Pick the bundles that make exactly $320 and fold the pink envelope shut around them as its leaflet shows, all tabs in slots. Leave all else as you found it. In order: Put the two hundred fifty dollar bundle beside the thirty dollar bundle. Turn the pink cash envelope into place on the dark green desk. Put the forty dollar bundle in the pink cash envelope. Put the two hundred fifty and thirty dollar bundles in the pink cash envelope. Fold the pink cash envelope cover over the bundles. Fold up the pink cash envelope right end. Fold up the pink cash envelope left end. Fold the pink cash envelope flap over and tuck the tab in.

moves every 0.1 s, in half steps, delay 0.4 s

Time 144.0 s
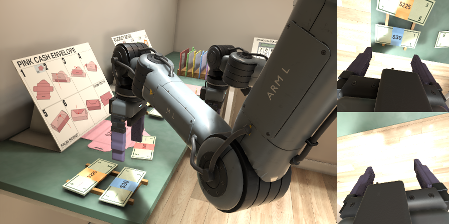C522 R541598462500600500529500596094e621547444 L483594411500600500529500596094e529555334

hold
B503498497
B509491490
B518483480
B527475470
B534467462
B539461457
B542458453
B543457450
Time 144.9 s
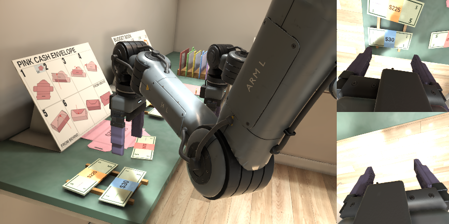C522 R541599470500600500533500594094e621547447 L482594421500600500533500594094e525555340

B543457449
B542458451
B539461456
B534467462
B527474470
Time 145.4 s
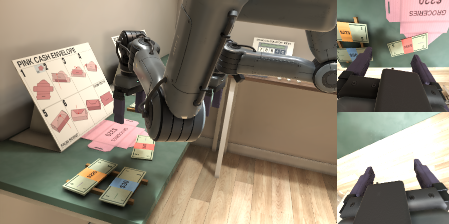C522 R545598503500600500549500587094e620547465 L478594465500600500549500587094e507555376

B519482479
B510490488
hold
hold
hold
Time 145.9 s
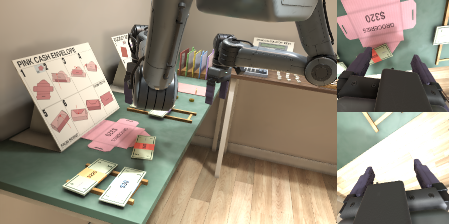C522 R554598529500600500562500579094e622547482 L482594502500600500562500579094e497555412

hold
hold
hold
hold
L499498502
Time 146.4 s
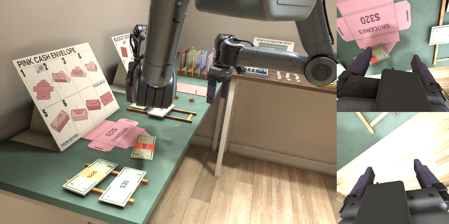C522 R555598531500600500563500578094e623547484 L483594504500600500563500578094e496555417

L497494510505502504500
L495484529510504511500
L492470549518506518500
L493454570526510524500
L502442583533516529500
L515432594539520530500
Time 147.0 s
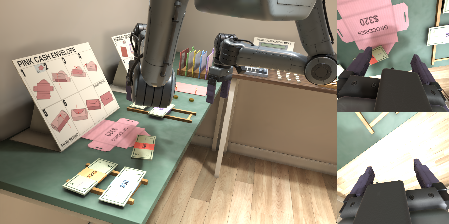C522 R555598531500600500563500578094e623547484 L482593506497600502564500577094e495555417

L535424599544526528500
L558424592546534524500e441470527
L583434577546540520500e428462525
L607452555543550512500e422452529
L616482522529554505500e425448526
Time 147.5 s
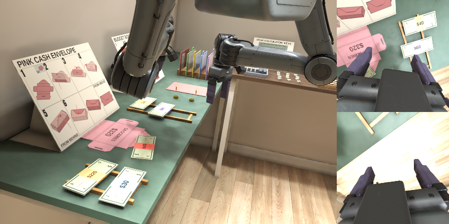C522 R555598531500600500563500578094e623547484 L484578528476591533574495567094e484551423

L612518485513556500500e429444524
L598550449497556496500e430438522
L566578414480550495500e434434517
L533596385466542497500e438430515
L493604361455534501500e441428512
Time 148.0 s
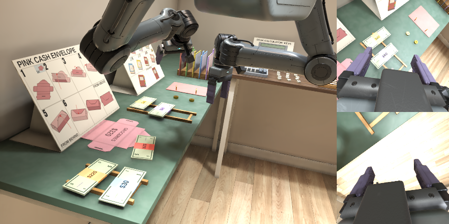C522 R555598531500600500563500578094e623547484 L510566543488570571596489527094e465539431

L456600350447522504500e447430508
L428586350446512507500e455434505
L411566358447504513500e463436504
L407546369451496514500e471444504
L413528390457492515500e480452506
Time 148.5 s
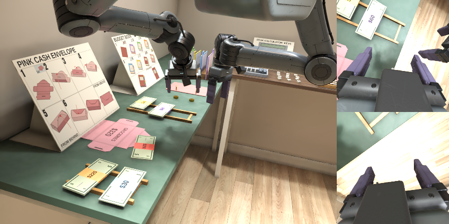C522 R555598531500600500563500578094e623547484 L519590514514586549599489491094e447520436

L428516414467492513500e485464504
L449508440476494508500e490474502
L472502466486496507500
L490500489
hold
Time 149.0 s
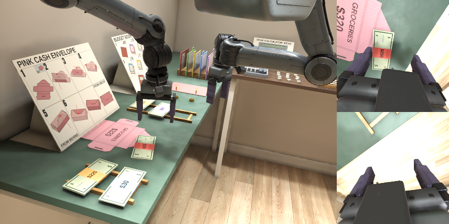C522 R555598531500600500563500578094e623547484 L496604479504600509600497495094e437504436

hold
L500500500
R497500501
R492500503502498501500
R480500508504494502500
R465498512508490502500
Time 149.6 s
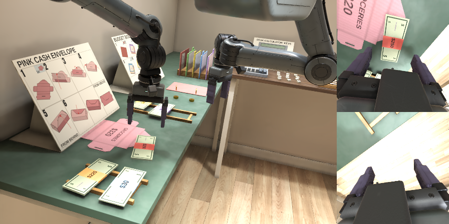C522 R555598531500600500563500578094e623547484 L490604473500600500600500498094e436501436

R450496516512486503500e482510520
R437494521513484506500e473514518
R421492522516480508500e467516527
R404486525520476509500e464516534
R391480523523474511500e458514537
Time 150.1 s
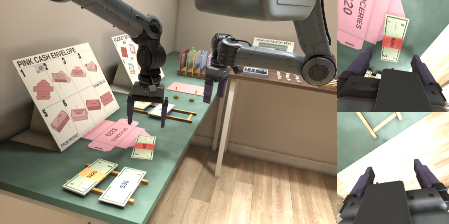C522 R550598532499600503559498581094e621548487 L490604472500600500600500498094e436501436

R378474519526470515500
R363466512528466520500
R353460501529462523500
R347454487528458525500e443506546
R345448472528454525500e442502548
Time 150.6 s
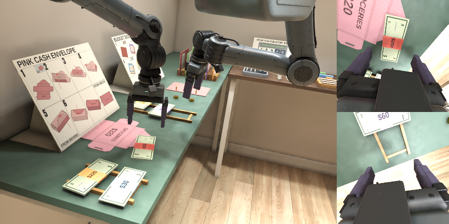C522 R527595539490598519542487590094e612552496 L490604473500600500600500498094e436501436

R350446457527450526500e439496553
R356448440525448527500e440488556
R371456423522446524500e439482557
R389468412517444519500e441476558
R412484407514442513500e443470559
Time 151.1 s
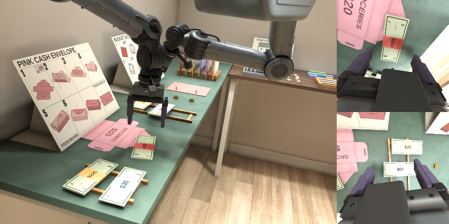C522 R487584537461585536512466593094e596554512 L491604472500600500600500498094e436501436

R436500407512442508500e446464561
R463518416511442501500e449456560
R488534428508446493500e452450559
R508548446508450484500e454446555
R529558467507454477500e455444552
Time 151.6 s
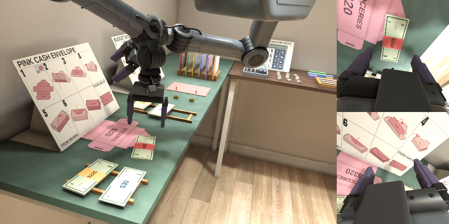C522 R454574517430568522474447581094e578547530 L490604472500600500600500498094e436501436

R545562488506460469500e459442549
R557562510507466466500e461440544
R567556527509472462500e464440538
R572550543510478460500e467442533
R573540555510484460500e471444528
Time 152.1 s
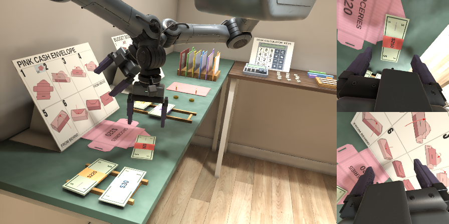C522 R451584500433574494435446554094e565533546 L490604472500600500600500498094e436501436

R574530564509488462500e475448524
R570520567511492463500e477452520
R564510566511496468500e480458515
R556502560509500471500e483462512
R548498552508502475500e484466510
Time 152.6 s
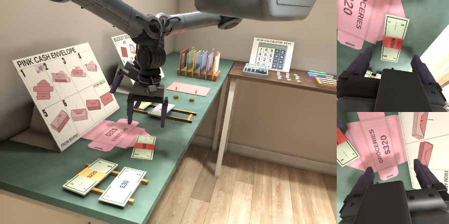C522 R470599508464593489410469531094e556518556 L490604473500600500600500498094e436501436

R537496542508502479500e488476507
R527496531507502486500e491482505
R517496519504500491500
R509498509
hold
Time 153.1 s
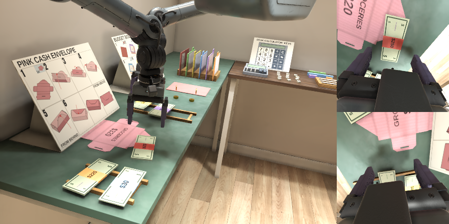C522 R486601526492600497404494527094e552506561 L490604473500600500600500498094e436501436

hold
hold
hold
hold
L500516500500500500492
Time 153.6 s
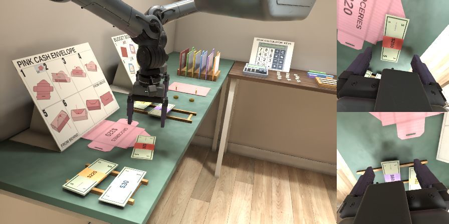C522 R491600530500600500404500528094e551504561 L490604473500600500600500498094e436501436

L498536499
R500500500 L499554497500502500500
L499566497
L499560497e515530501
L498548499e513520502
L498538499
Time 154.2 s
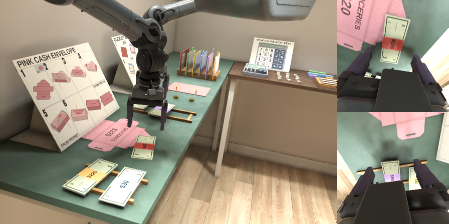C522 R491600530500600500404500528094e551504561 L490608473500600500600500498089e437503436

L500528500500500500460
L502516501500500500460
L499504502500500500460
hold
hold
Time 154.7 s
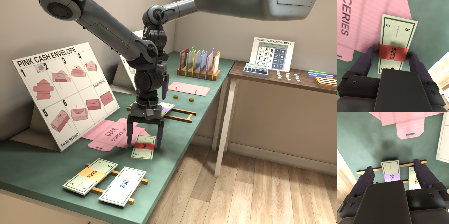C522 R491600530500600500404500528094e551504561 L490623472500600500600500497086e441511435

L502500501500500500460
L500500500500500500460
L500500500501500498490
L500496500500500500490
L500478500500500500490
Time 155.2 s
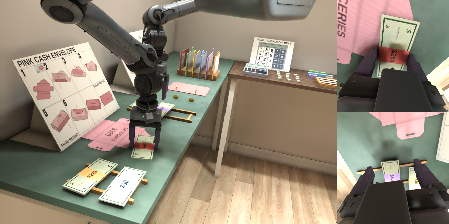C522 R491600530500600500404500528094e551504561 L490625472500600500600500497066e441512435

L501458498
L497444488
R497500496 L494444471500502500500e473464487
R489504481 L490466438500508500500
R477510460 L488490405498512499500
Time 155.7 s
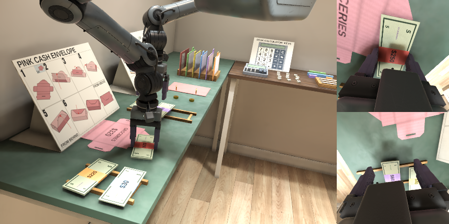C522 R491601530500600500404500528094e551504561 L490623472500600500600500497065e441511435

R464516432 L485502388498514499500
R454520416500502500500 L484506386500514500500e466510404
R447522408 L485508384500514500500e472524373
R445524403 L485508382500514500500e481526354
R445524401 L485508388500512500500e491514352
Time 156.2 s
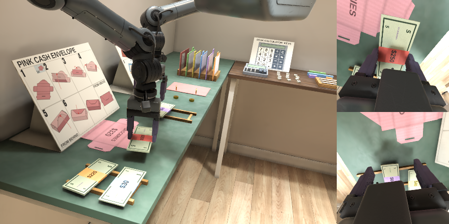C522 R488601526500600500404500528094e547505559 L488612459500600500600500491065e432505427

R445522401 L485506397500512500500e503504355
R445522403 L488504423500510500500e510496387
R445522403 L493504450500506500500e509494425
R447520408500500500500 L497502479e507496463
R450520414 L498500495
